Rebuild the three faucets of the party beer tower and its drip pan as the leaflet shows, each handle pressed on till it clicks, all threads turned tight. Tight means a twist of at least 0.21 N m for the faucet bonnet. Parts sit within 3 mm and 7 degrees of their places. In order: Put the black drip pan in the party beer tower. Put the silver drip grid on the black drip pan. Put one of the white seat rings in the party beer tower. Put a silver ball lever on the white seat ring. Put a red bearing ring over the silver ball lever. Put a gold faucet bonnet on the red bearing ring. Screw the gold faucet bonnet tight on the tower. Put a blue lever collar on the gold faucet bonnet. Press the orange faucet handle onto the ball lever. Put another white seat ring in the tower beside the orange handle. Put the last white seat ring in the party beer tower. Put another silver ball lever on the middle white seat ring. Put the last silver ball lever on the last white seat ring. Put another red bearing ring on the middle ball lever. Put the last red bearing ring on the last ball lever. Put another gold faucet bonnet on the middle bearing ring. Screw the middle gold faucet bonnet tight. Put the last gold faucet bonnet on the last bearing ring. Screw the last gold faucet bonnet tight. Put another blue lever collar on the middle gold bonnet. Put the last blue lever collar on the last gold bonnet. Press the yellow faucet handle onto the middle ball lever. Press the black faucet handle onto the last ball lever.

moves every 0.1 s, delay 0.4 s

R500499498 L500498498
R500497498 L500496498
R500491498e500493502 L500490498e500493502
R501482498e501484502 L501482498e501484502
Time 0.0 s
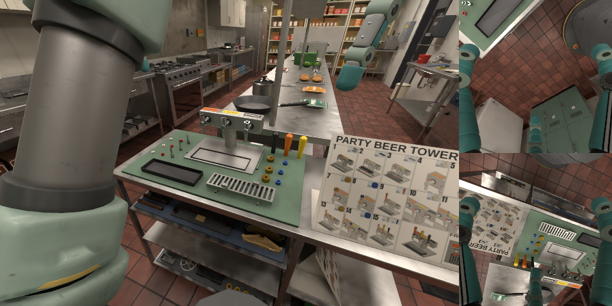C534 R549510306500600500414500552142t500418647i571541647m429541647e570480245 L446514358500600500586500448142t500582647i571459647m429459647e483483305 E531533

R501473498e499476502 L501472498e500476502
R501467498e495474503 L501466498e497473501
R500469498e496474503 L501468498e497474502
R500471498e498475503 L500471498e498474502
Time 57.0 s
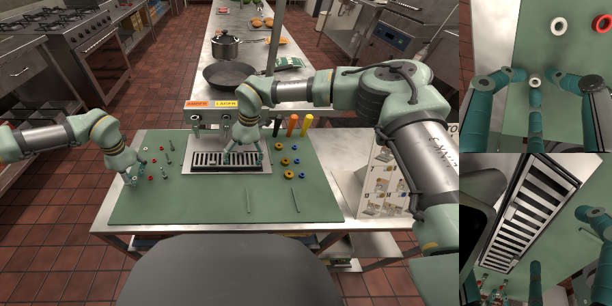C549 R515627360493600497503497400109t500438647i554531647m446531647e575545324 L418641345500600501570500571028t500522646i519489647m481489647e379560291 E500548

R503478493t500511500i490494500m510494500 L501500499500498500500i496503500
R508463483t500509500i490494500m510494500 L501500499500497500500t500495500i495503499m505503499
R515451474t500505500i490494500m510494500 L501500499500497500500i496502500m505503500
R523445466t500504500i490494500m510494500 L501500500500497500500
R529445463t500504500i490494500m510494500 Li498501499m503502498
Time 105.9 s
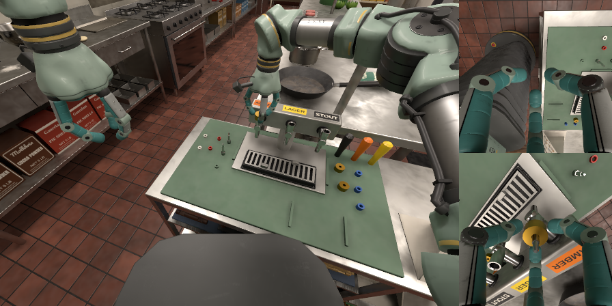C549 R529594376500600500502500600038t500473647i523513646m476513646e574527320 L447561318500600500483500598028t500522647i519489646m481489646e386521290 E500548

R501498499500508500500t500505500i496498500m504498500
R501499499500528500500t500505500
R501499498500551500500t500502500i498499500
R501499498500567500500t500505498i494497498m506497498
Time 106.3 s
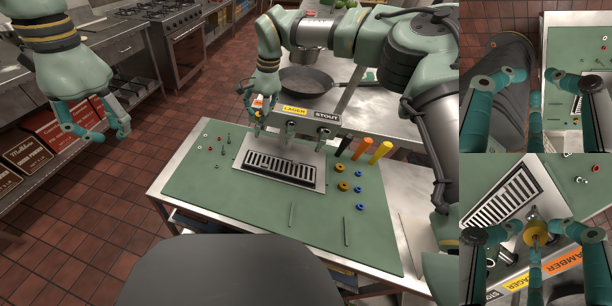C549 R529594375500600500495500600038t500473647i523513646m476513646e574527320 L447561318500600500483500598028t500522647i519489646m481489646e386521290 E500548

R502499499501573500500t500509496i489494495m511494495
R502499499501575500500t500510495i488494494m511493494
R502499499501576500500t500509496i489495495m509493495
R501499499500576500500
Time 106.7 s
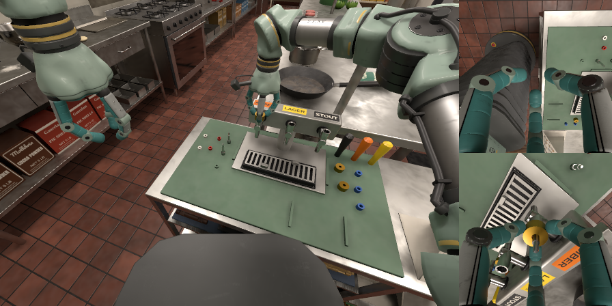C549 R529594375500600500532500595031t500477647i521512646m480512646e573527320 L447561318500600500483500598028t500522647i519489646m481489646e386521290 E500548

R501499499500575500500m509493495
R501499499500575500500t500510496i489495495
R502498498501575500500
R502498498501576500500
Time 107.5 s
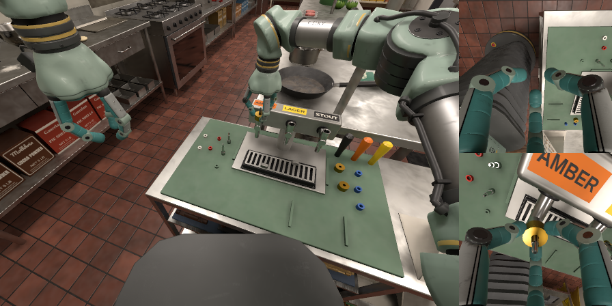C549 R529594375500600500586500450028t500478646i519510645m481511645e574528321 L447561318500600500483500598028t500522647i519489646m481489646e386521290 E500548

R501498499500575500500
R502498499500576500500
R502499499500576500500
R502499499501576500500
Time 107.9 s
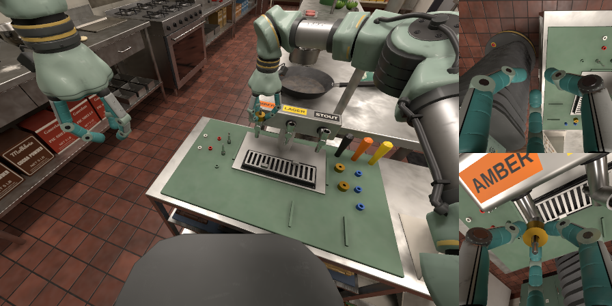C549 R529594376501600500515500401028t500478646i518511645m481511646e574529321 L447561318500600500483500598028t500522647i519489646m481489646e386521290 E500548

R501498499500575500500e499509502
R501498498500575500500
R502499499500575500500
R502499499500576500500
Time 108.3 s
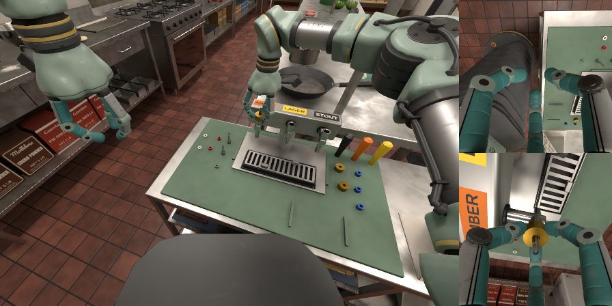C549 R529594375500600499432500427028t500479646i519511645m481512646e574530321 L447561318500600500483500598028t500522647i519489646m481489646e386521290 E500548

R502498499500576500500
R502498499500576500500
R502498499500571500500
R502499499500550500500
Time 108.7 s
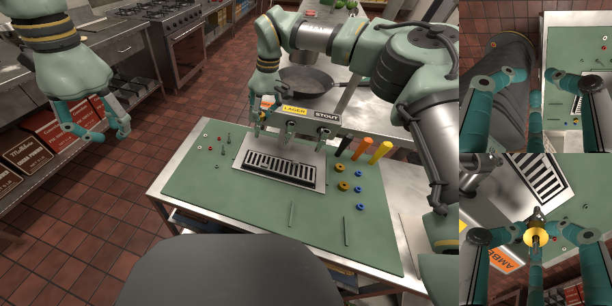C549 R529594375500600500400500506028t500479646i519511646m481512646e575532321 L447561318500600500483500598028t500522647i519489646m481489646e386521290 E500548

R502498499500527500500t500509497i488495495m509490495
hold
hold
hold
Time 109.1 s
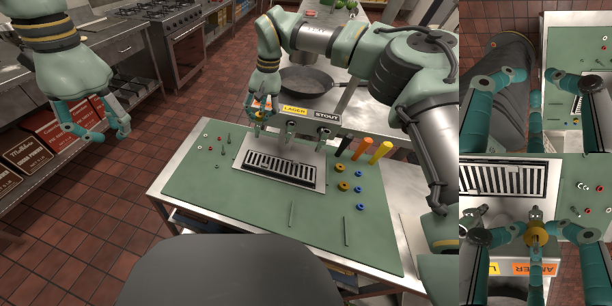C549 R529594375500600499440500580028t500478646i519511646m482512645e576534322 L447561318500600500483500598028t500522647i519489646m481489646e386521290 E500548

R502499498501501500500t500507497i491496496m507494496
R502499498501499500500t500502499i497499499m502498499
R502498498500480500500t500499500i501500500m499500500
R502498499500456500500t500498500i502501500m498501500
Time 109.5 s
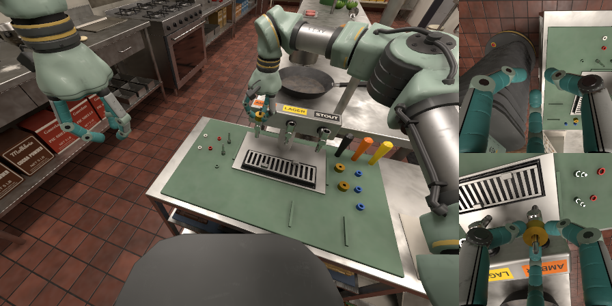C549 R529594376500600499453501588028t500478646i519511646m481511645e576535322 L447561318500600500483500598028t500522647i519489646m481489646e386521290 E500548

R501499499500437500500t500497500i502501500m497501500
R501499498500431500500
R501499498500429500500m499501500
R501499498500429500500
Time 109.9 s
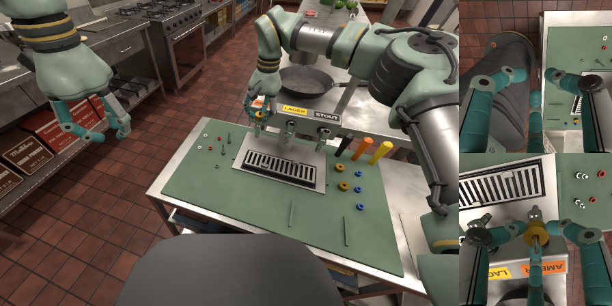C549 R530594375500600500444500583030t500477646i521512646m480511646e576534322 L447561318500600500483500598028t500522647i519489646m481489646e386521290 E500548

R501499498500429500500t500499500
R500499498500429500500m499500500
R500498498500429500500t500499500i501500500
R501499499500429500500
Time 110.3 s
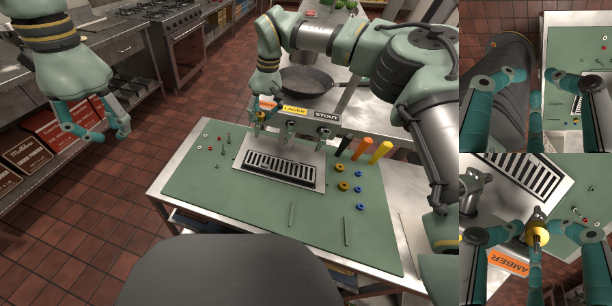C549 R529594375500600500401500517035t500474646i522513646m478513646e575533321 L447561318500600500483500598028t500522647i519489646m481489646e386521290 E500548

R501498499500430500500
R501499498500430500500i501501500m499501500
R501499498500429500500m499501501
R501499498500429500500
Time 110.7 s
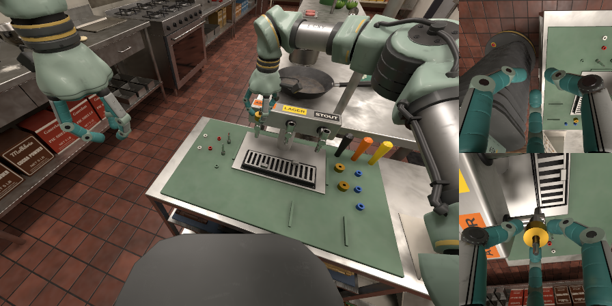C549 R529594375500600500422500437036t500473646i522513646m478513646e575531321 L447561318500600500483500598028t500522647i519489646m481489646e386521290 E500548

R501499499500429500500
R501498498500429500500
R501498498500429500500
R501498498500429500500
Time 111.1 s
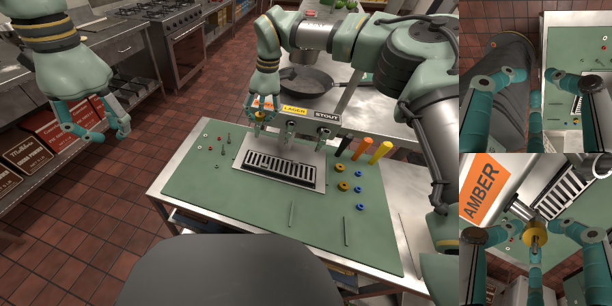C549 R529594375501600500494500400038t500473646i523513646m477513646e574530321 L447561318500600500483500598028t500522647i519489646m481489646e386521290 E500548

R501499499500430500500
R501499499500430500500
R501499499500429501500
R501499498500429501500
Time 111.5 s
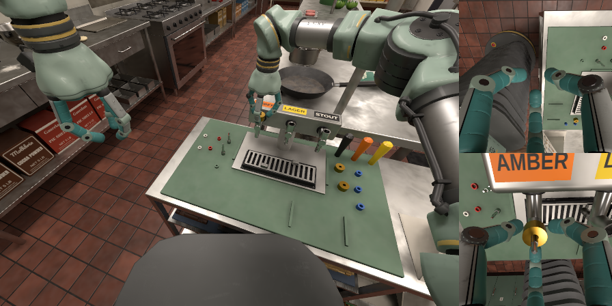C549 R529594375501600500570500429038t500473646i524514646m476514647e574529321 L447561318500600500483500598028t500522647i519489646m481489646e386521290 E500548

R501499498500429500500
R501499498500429500500
R501499499500429500500
R501499499500430500500
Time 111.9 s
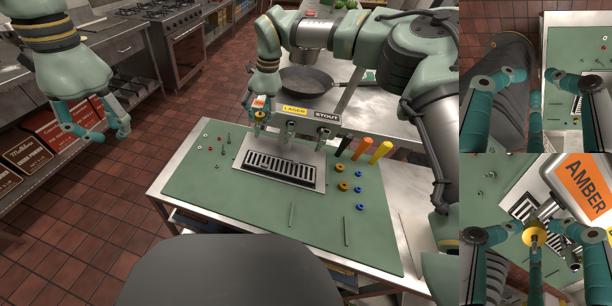C549 R529594376500600500600500505038t500473646i524514646m476514647e574528320 L447561318500600500483500598028t500522647i519489646m481489646e386521290 E500548

R501499499500430500500
R501498498500433500500
R501498498500452500500
hold
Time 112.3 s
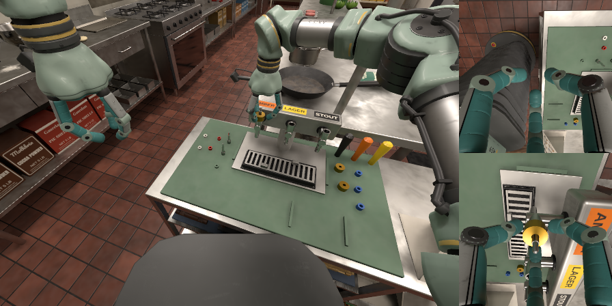C549 R529594375500600500563500578038t500473646i524514646m476514647e574528320 L447561318500600500483500598028t500522647i519489646m481489646e386521290 E500548

R501499498500492500500
hold
hold
R501499499500502500500t500504500i497498500m504498500
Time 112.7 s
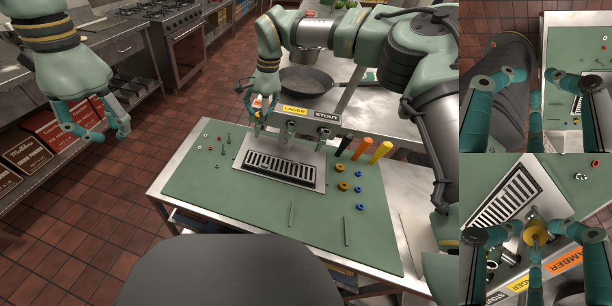C549 R529594375500600500498500600038t500473646i524514646m476514647e574527320 L447561318500600500483500598028t500522647i519489646m481489646e386521290 E500548

R501499499500508500500
R501499499500529500500t500504500m504498500
R501499498500551500500t500501500i500500501m501499499
R501499498501567500500t500503499i496498499m505497498
R501499499501573500500t500507497i491495496m509495496
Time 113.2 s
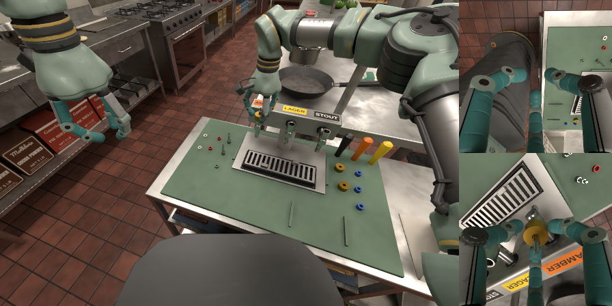C549 R529594375500600500495500600037t500474646i523513646m477513647e574527320 L447561318500600500483500598028t500522647i519489646m481489646e386521290 E500548

R501499499501575500500t500510496i487493494m513493494
R501499499500576501500t500510496
R501498499500576501500t500511496m511492495
R501498499500576500500
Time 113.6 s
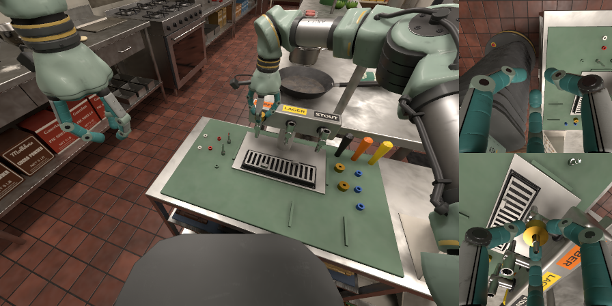C549 R529594375500600500542500591031t500477647i521512647m480512646e574527320 L447561318500600500483500598028t500522647i519489646m481489646e386521290 E500548

R501498499500575500500
R501499499501575500500
R502499499501575500500
R502499499500576500500t500509496i491493496m511493495
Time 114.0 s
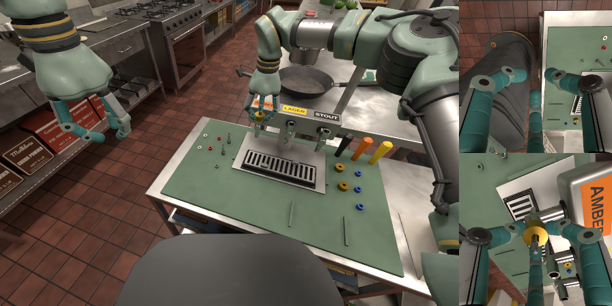C549 R529595375500600500597500525028t500478646i519511646m482511646e574528321 L447561318500600500483500598028t500522647i519489646m481489646e386521290 E500548

R502499499500576500500m510493495
R502499499500576500500i492494496m510494495
R502499499500575499500
R502499499500575500500
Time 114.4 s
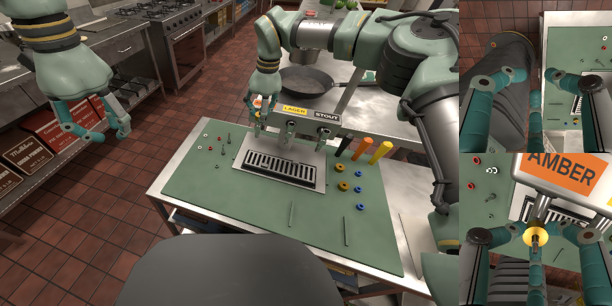C549 R529595375500600500580500440027t500478646i519512646m482511646e575528321 L447561318500600500483500598028t500522647i519489646m481489646e386521290 E500548

R502498499500576500500
R503498499500576500500
R502499498500576500500i490493496m510492495
R502499498500576500500
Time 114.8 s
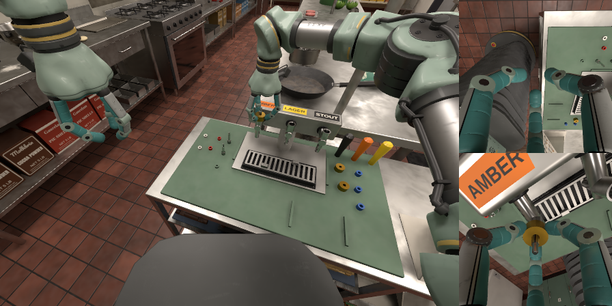C549 R529595375500600500504500400028t500478646i519511646m482511646e575529321 L447561318500600500483500598028t500522647i519489646m481489646e386521290 E500548

R502498498500576500500e499510503
R502499498500575500500
R502499498500575500500
R502498498500575500500
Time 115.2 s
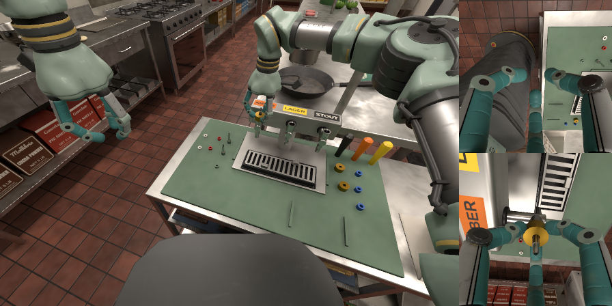C549 R529595375500600500425500434028t500478646i520511646m482511646e575530321 L447561318500600500483500598028t500522647i519489646m481489646e386521290 E500548

R502499498500576500500
R501499498500572500500t500508497i491493495m509492495
R501499498500551500500
R501498498500527500500m508492496
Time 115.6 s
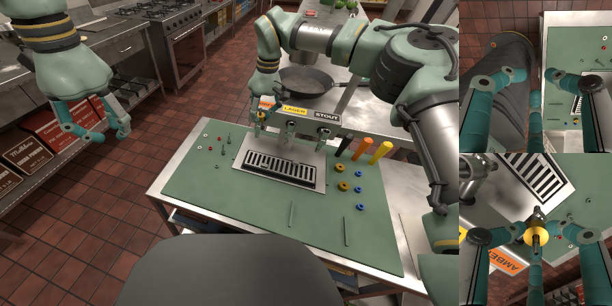C549 R529595375500600500402500517028t500478646i520511646m482511646e575533321 L447561318500600500483500598028t500522647i519489646m481489646e386521290 E500548

Ri491494496
hold
hold
hold
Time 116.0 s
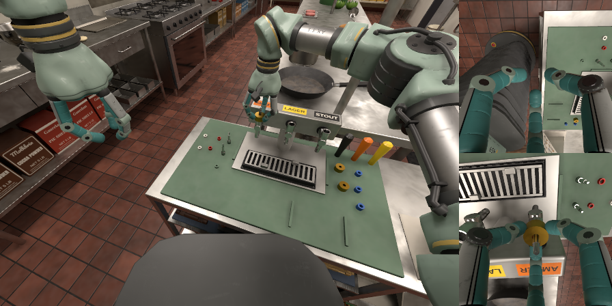C549 R529595376500600500446500584028t500478646i520511646m482511646e576535322 L447561318500600500483500598028t500522647i519489646m481489646e386521290 E500548

hold
hold
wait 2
R501498498500502500500t500504498i496497498m504496498
R501498498500500500500t500501500i499500500m501500500
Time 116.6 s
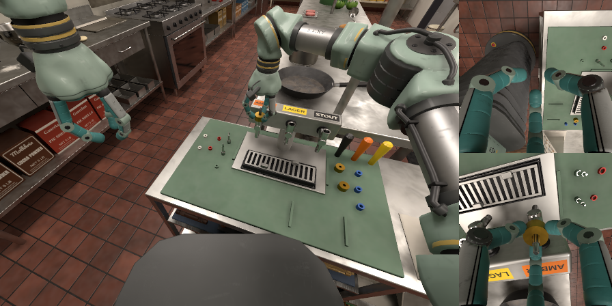C549 R529595375500600500452500588028t500478646i520511646m482511646e576535322 L447561318500600500483500598028t500522647i519489646m481489646e386521290 E500548

R501498498500479500500t500498500i501501500m499501500
R500498498500455501500t500497500i502501500m497501500
R500498498500436501500i503501500
R501498498500429500500t500498500
R501499498500427500500i501500500
R501499498500427500500
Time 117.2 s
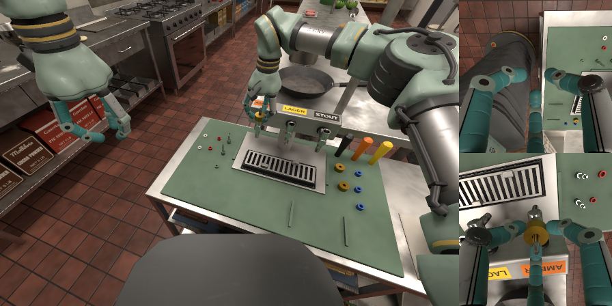C549 R529595375500600500443500582031t500477646i521513646m481512646e576535322 L447561318500600500483500598028t500522647i519489646m481489646e386521290 E500548

R501499499500427500500
R501499499500427500500
R501499499500427500500
R501499498500427500500
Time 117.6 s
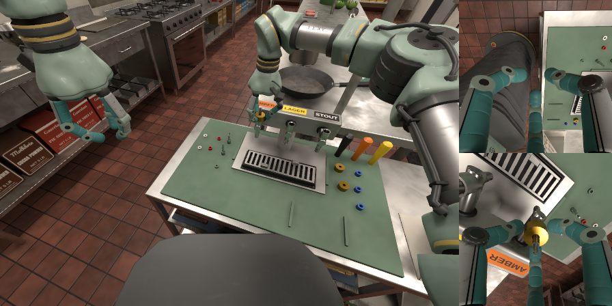C549 R529594375500600499401500514035t500474646i523513646m479512646e575533321 L447561318500600500483500598028t500522647i519489646m481489646e386521290 E500548

R501498498500427500500
R501499498500427500500m499501500
R501499498500427500500
R501499498500427501500
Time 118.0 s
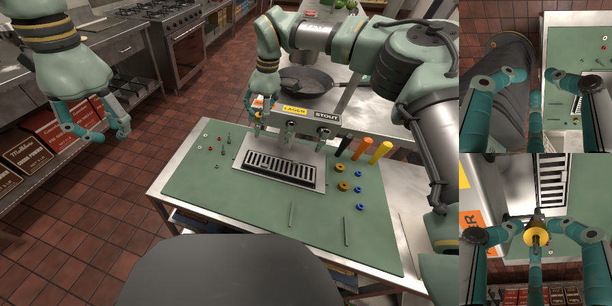C549 R529595375500600499425500434035t500474646i523513646m479512646e574531321 L447561318500600500483500598028t500522647i519489646m481489646e386521290 E500548

R501498499500427501500t500499500m499501500
R501498499500427500500i500501500
R501498499501427500500
R501499498501427500500m499500500
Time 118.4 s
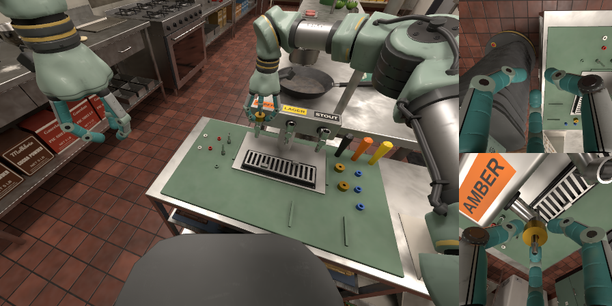C549 R529595375501600500502500400036t500474646i523513646m478513646e574530321 L447561318500600500483500598028t500522647i519489646m481489646e386521290 E500548

R501499498500427500500
R501499498500427500500
R501499498500427500500
R501499499500431500500
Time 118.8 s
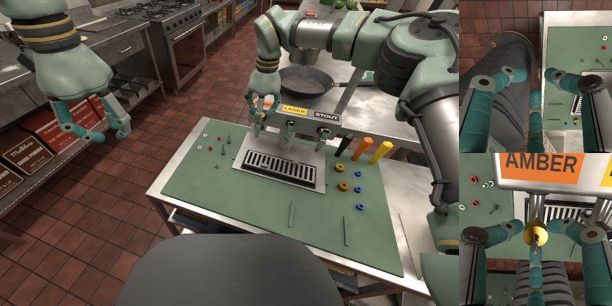C549 R529594375500600500577500437037t500473646i523513646m477514646e574529321 L447561318500600500483500598028t500522647i519489646m481489646e386521290 E500548

R501499499500451500500
R501499499500474500500
hold
hold
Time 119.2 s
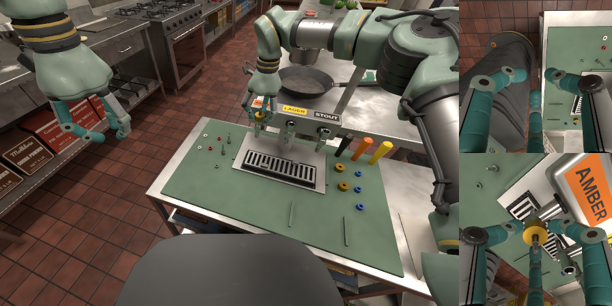C549 R529594375500600501598500518038t500473646i523514646m477513646e574528320 L447561318500600500483500598028t500522647i519489646m481489646e386521290 E500548

hold
hold
hold
R501498498500502500500t500504500i496498500m504498500
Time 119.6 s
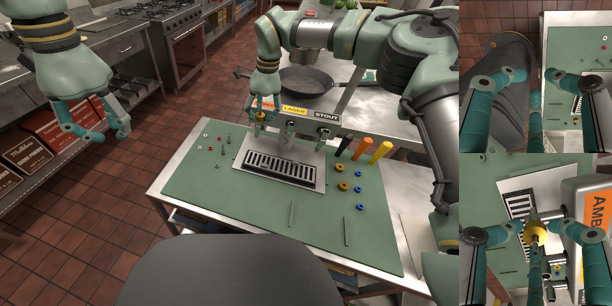C549 R529595375500600500587500549038t500473646i523514646m477513646e574528320 L447561318500600500483500598028t500522647i519489646m481489646e386521290 E500548

R501498498500507500500
R501498498500526500500t500504500i496498500
R501499499500546500500t500499500i496497500m504498500
R501499499500562500500t500503499i496497499m504498499
R501499499500567500500t500510496i487493494m512493494
R500499498500569500500t500519492i480489488m520487488
R501499498501569500500t500521490i475488485m524484485
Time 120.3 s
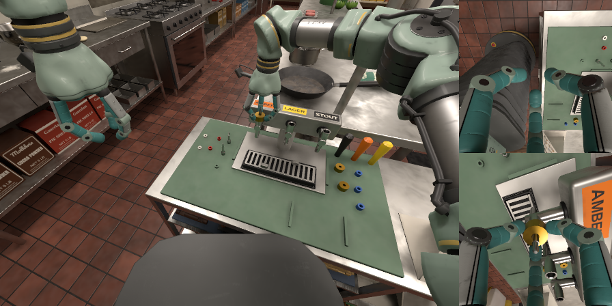C549 R529594375500600500594500534031t500476647i520512647m480512646e574528320 L447561318500600500483500598028t500522647i519489646m481489646e386521290 E500548

R501499498501569500500t500521489i475487484m524483483
R501498498501569500500t500520490m523482484
R501498498500569500500i476488486
R501498498500569500500t500519491m522482485
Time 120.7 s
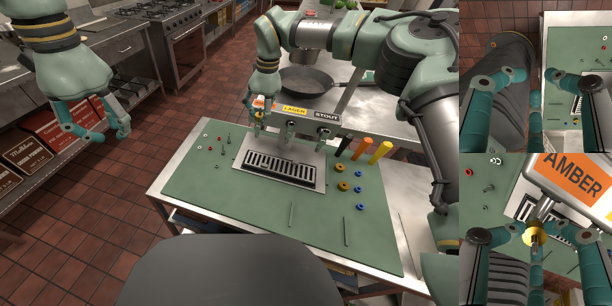C549 R529595375500600500590500457027t500478646i518510646m482512646e574528320 L447561318500600500483500598028t500522647i519489646m481489646e386521290 E500548

R501498499500569500500
R501498499500569500500
R501498499500569500500
R501498499501566500500
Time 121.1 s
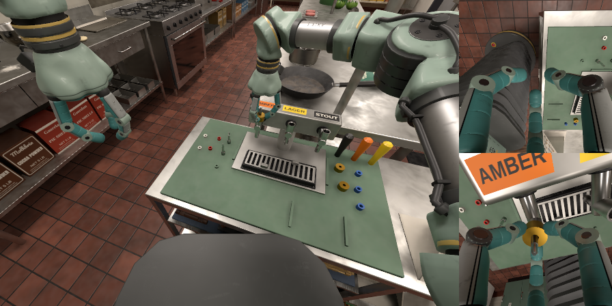C549 R529595375501600500531500405026t500479646i518510646m482512646e574529321 L447561318500600500483500598028t500522647i519489646m481489646e386521290 E500548

R501498499501555500500
R501498499501543500500i476489486m521482485
R501498499500533500500
R501498499500529500500
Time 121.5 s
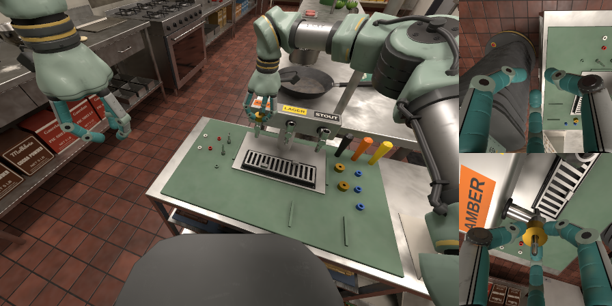C549 R529595375501600499452500412026t500479646i518510646m482512646e574530321 L447561318500600500483500598028t500522647i519489646m481489646e386521290 E500548

R501498499500528500500
R501498499500528500500
R502498499500528500500m521481485
R502498499500528500500
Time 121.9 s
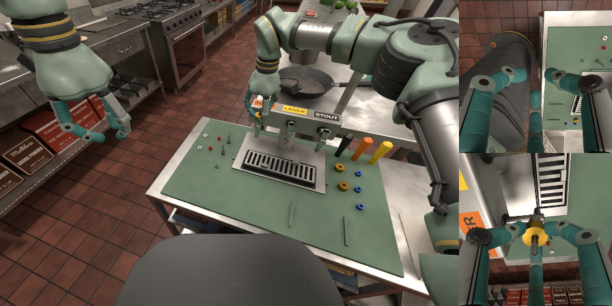C549 R529595375501600500415500448026t500479646i517510646m482512646e575531321 L447561318500600500483500598028t500522647i519489646m481489646e386521290 E500548

R502498499500528500500
R502498499501528500500
R502498499501528500500
R502498499501528500500
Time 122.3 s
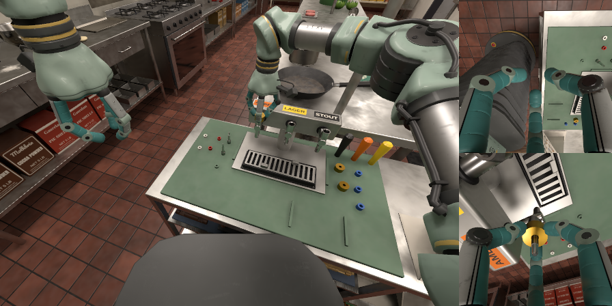C549 R529595375501600499402500478026t500479646i517510646m482512646e575531321 L447561318500600500483500598028t500522647i519489646m481489646e386521290 E500548

R502498499500528501500
R502498499500528501500
R502498499500528500500i476490486m520480485
R502498499500528500500
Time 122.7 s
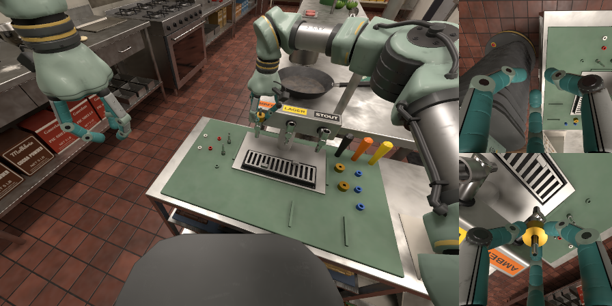C549 R529595375500600500401501511026t500479646i517510646m482512646e575532321 L447561318500600500483500598028t500522647i519489646m481489646e386521290 E500548

R502498499500528500500
R502498499500529500500
R502498499500529500500
R502498499500528500500
